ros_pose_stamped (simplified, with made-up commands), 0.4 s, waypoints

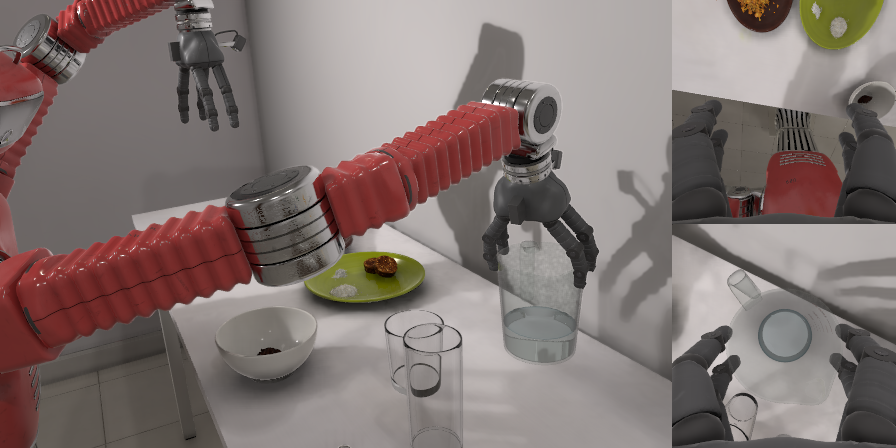R 770 -419 139, 30 10 -95, 31 -95 0, 108, tips 19 -62 148, 18 62 148, -18 61 148, -18 -60 148. L 504 94 340, 0 0 -100, 0 -100 0, 126, tips 18 74 147, 18 -74 147, -18 -74 147, -18 74 147. Camera 127 -946 483, 49 81 -32, 84 -53 -8
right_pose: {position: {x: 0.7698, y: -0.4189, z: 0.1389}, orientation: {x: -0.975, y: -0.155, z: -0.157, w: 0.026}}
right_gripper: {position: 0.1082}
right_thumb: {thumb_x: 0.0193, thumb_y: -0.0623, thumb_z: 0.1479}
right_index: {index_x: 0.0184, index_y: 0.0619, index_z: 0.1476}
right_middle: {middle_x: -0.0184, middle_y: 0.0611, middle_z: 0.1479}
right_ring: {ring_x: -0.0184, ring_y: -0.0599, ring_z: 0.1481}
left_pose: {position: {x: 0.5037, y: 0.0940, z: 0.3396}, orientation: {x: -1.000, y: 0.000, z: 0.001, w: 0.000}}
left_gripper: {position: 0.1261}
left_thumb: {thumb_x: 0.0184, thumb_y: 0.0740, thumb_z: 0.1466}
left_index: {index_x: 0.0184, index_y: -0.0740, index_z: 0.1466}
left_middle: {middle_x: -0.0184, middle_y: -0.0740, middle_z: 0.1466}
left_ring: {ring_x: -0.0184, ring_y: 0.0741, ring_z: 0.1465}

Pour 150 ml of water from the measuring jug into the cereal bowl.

right_pose: {position: {x: 0.7698, y: -0.4184, z: 0.1431}, orientation: {x: -0.975, y: -0.155, z: -0.157, w: 0.026}}
right_gripper: {position: 0.0934}
right_thumb: {thumb_x: 0.0186, thumb_y: -0.0410, thumb_z: 0.1499}
right_index: {index_x: 0.0184, index_y: 0.0271, index_z: 0.1492}
right_middle: {middle_x: -0.0184, middle_y: 0.0260, middle_z: 0.1488}
right_ring: {ring_x: -0.0184, ring_y: -0.0266, ring_z: 0.1485}
left_pose: {position: {x: 0.5038, y: 0.0940, z: 0.3396}, orientation: {x: -1.000, y: 0.000, z: 0.000, w: 0.000}}
